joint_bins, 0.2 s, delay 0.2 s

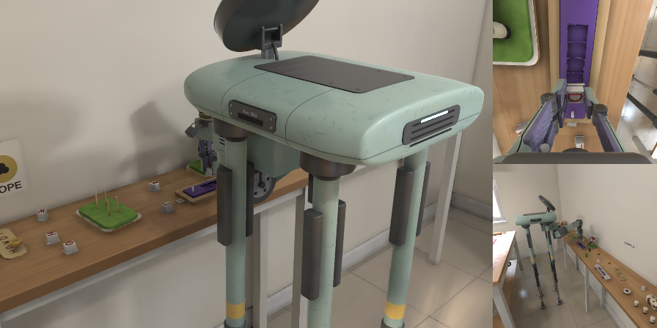R joints 94 108 -69 135 119 -92 132, 510 -105 942, -1 1 -100, -100 -6 1, 24. Torso joints 619. Base. Camera -626 729 1554, 70 -60 -40, -65 -76 0

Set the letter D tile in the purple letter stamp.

129 128 128 128 128 128 128 39 128 128 128 128
